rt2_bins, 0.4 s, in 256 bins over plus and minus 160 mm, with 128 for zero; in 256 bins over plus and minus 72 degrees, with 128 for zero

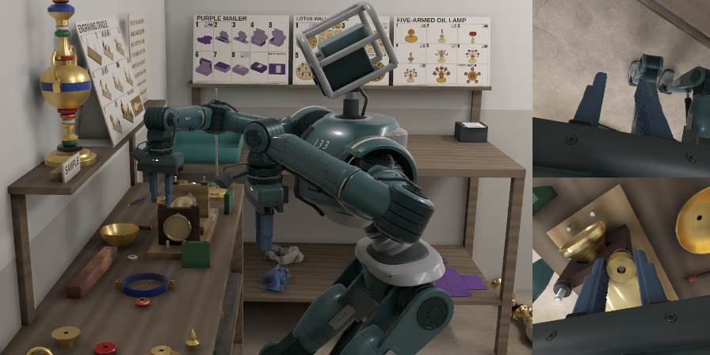R 466 -197 897, 0 0 -100, 84 -54 0, 29. L 322 322 950, -1 0 -100, 0 -100 0, 32. Base. Camera 639 1586 1420, -24 -94 -25, -97 24 1

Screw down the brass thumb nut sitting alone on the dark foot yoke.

0 128 128 128 128 128 134 164 128 128 128 128 128 128 181 128 128 128
